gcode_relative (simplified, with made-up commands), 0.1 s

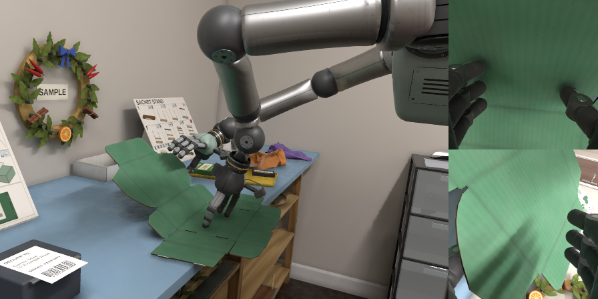R 699 -83 112, 34 83 -44, -16 51 84, 92, tips 0 -57 145, 23 54 147, 0 54 147, -23 54 147. L 515 38 25, 35 -5 -93, -6 100 -8, 79, tips 0 49 145, 23 -48 146, 0 -48 147, -23 -48 147. Base. Camera 115 974 391, 38 -91 -18, -91 -40 8

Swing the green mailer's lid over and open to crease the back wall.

T1 G91 G1 X3.6 Y0.4 Z-1.3 A0.5 B1.7 C-1.3 S92.4
T2 G91 G1 X-0.2 Y0.3 Z3.9 A0.0 B0.0 C0.0 S76.7
